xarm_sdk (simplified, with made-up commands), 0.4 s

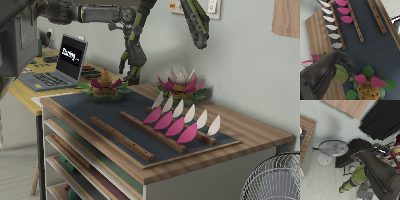R 422 -379 386, 0 -1 -100, 100 0 0, 96, tips 15 -12 123, 21 106 124, 4 106 125, -13 107 122, -28 104 102. L 366 405 133, -38 37 -85, -60 60 53, 20, tips 15 -29 124, 24 -64 125, 6 -64 125, -10 -40 65, -22 -39 59. Base. Camera 334 -1086 493, 9 95 -29, 100 -8 4
right.set_servo_cartesian([422.2, -379.0, 386.5, 179.9, 0.4, 90.0])
right.set_gripper_position(850)
right.move_thumb(14.9, -12.0, 123.1)
right.move_index(21.1, 105.6, 124.2)
right.move_middle(3.9, 106.3, 125.3)
right.move_ring(-12.5, 106.7, 121.6)
right.move_little(-28.2, 104.4, 102.2)
left.set_servo_cartesian([366.1, 404.8, 132.8, 148.2, -0.1, -134.6])
left.set_gripper_position(177)
left.move_thumb(15.3, -29.3, 124.3)
left.move_index(23.8, -64.2, 124.8)
left.move_middle(6.4, -64.5, 125.4)
left.move_ring(-9.7, -40.2, 65.3)
left.move_little(-21.6, -39.3, 59.2)
base.move(0.0, 0.0, 0.0)

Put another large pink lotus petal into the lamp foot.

right.set_servo_cartesian([422.0, -379.1, 386.4, 179.8, 0.4, 90.0])
left.set_servo_cartesian([409.5, 329.2, 128.9, 146.9, 0.2, -109.2])
left.set_gripper_position(175)
left.move_thumb(15.4, -28.9, 124.0)
left.move_middle(6.4, -64.9, 125.5)
left.move_ring(-9.7, -40.5, 66.0)
left.move_little(-21.4, -39.5, 59.3)
base.move(-0.1, 0.0, 0.0)
